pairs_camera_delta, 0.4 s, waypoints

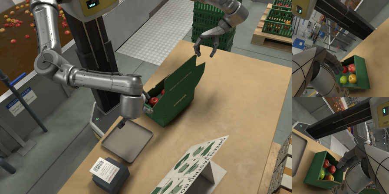R 4 40 969, 55 34 76, -44 -66 61, 43, tips 14 21 134, 25 81 135, 6 80 135, -11 82 132. L 303 -220 1150, -5 89 45, 96 17 -23, 43, tips 14 -21 134, 25 -81 136, 6 -80 135, -12 -81 131. Base. Camera 1812, -10 -66 -75

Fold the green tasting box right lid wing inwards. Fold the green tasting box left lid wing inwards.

R: position x=+0 y=+0 z=+0 rotation rx=-0.2 ry=+0.0 rz=+0.2 grip=-1 thumb thumb_x=+0 thumb_y=+0 thumb_z=+0 index index_x=+0 index_y=+0 index_z=+0 middle middle_x=+0 middle_y=+0 middle_z=+0 ring ring_x=+0 ring_y=+0 ring_z=+0 | L: position x=-4 y=+13 z=-3 rotation rx=-6.9 ry=+4.5 rz=+7.9 grip=+1 thumb thumb_x=+0 thumb_y=+0 thumb_z=+0 index index_x=+0 index_y=+0 index_z=+0 middle middle_x=+0 middle_y=+0 middle_z=+0 ring ring_x=+0 ring_y=+0 ring_z=+0 | base forward=+0 left=+0 turn_left=+0.0
